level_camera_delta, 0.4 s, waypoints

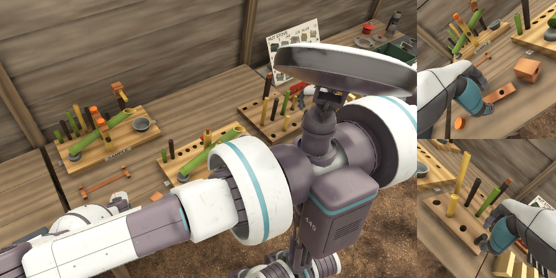R 507 1097 1150, 0 100 0, -75 0 66, 35, tips 21 30 153, 30 85 154, 6 86 155. L -314 1158 597, 0 100 1, 45 1 -89, 46, tips 21 -24 154, 30 -91 155, 6 -91 155. Base. Camera 1985, 1 76 65, 100 -1 0

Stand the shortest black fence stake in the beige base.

R501525500501500500500t500500500i500500500m500500500 L500500500499500500499t500500499i500500500m500501500 B500500500
